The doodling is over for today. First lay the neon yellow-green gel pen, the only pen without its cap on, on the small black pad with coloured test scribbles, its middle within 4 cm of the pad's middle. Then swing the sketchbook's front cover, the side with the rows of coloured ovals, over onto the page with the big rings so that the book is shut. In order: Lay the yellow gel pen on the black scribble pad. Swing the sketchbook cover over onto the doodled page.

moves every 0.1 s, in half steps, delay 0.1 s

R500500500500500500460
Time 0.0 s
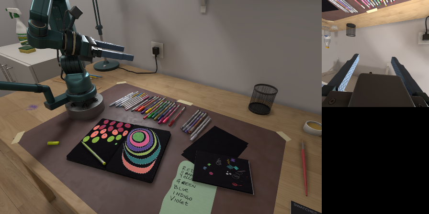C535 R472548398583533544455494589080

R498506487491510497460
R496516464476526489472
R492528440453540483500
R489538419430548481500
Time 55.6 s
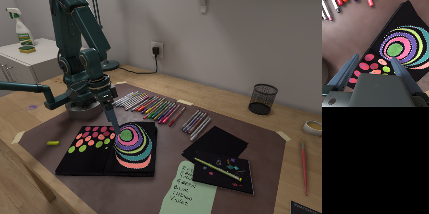C535 R457605371512599496548491413080

R497526501501500503500
R496522505506500502500
R495516507508500503500
hold
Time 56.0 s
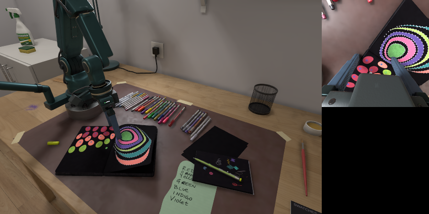C535 R457608370511599496548491413080

hold
hold
hold
hold
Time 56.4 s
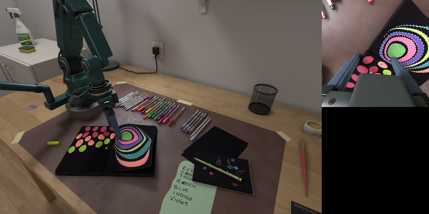C535 R457608370512599496548491413080

hold
hold
hold
R497516503507498505495
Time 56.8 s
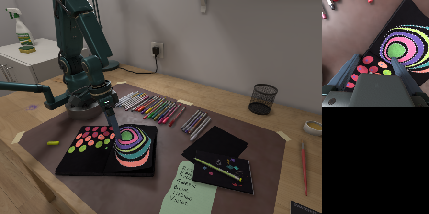C535 R457608370512599496548491413080

R497516501506496506500
R497516503506496506495
hold
R496516505509498510500
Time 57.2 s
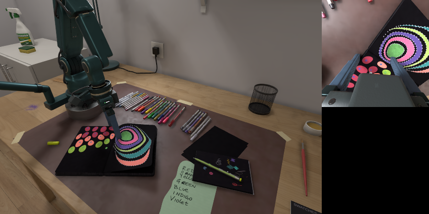C535 R457608370511599496549491413075

R495516507514498516500
R494514506515496524495
R492514505514496531500
R492512505513496534500
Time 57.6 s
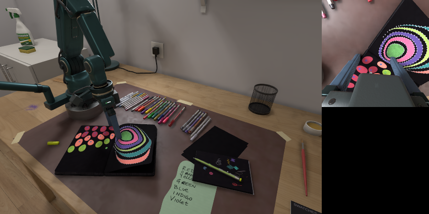C535 R457608370507600497549494413075

R492512505513496534500
R492512505512496536500
R494510504510496538505
R494510504509496539500
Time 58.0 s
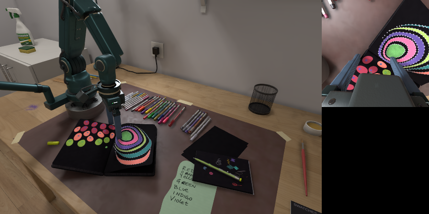C535 R457607370492600500549504413074

R497510503509498539500
R497510503510498538500
R499510502509498535505
hold
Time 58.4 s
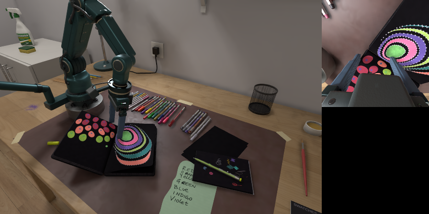C535 R458606370472596500546514412072

R497514503509498516505
hold
R494516504511496506505
hold
